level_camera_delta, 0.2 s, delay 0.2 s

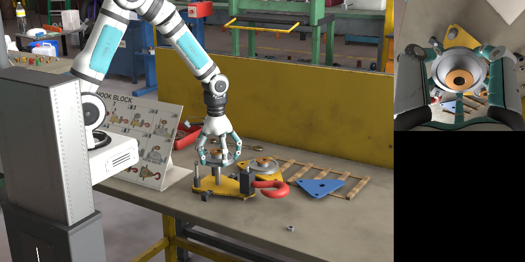R 40 713 1637, 0 100 0, 81 0 58, 96, tips 0 -58 146, 52 -18 146, 32 44 146, -33 45 146, -54 -19 146. Base. Camera 833, -1 35 94, 100 4 0

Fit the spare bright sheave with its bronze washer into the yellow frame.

R500506500500500500485t500520497i468512491m479473491r518471492l533514491 B500500500
